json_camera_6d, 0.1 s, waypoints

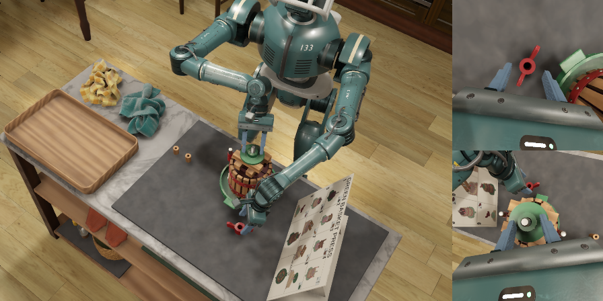R 87 -4 1694, -8 93 35, -99 -11 5, 47. L 59 240 1734, -37 58 73, -5 -80 60, 61. Base. Camera 1594, 4 -60 -80
{"right": {"position": [0.087, -0.004, 1.694], "rotation": [-0.083, 0.346, -0.935, -0.993, -0.106, 0.049], "gripper": 0.047}, "left": {"position": [0.059, 0.240, 1.734], "rotation": [-0.930, -0.188, -0.317, -0.045, -0.795, 0.604], "gripper": 0.061}, "base": [0.000, 0.000, 0.000]}

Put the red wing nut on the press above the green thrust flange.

{"right": {"position": [0.087, -0.004, 1.694], "rotation": [-0.078, 0.349, -0.934, -0.993, -0.113, 0.040], "gripper": 0.047}, "left": {"position": [0.049, 0.260, 1.760], "rotation": [-0.930, -0.193, -0.313, -0.039, -0.795, 0.606], "gripper": 0.061}, "base": [0.000, 0.000, 0.000]}
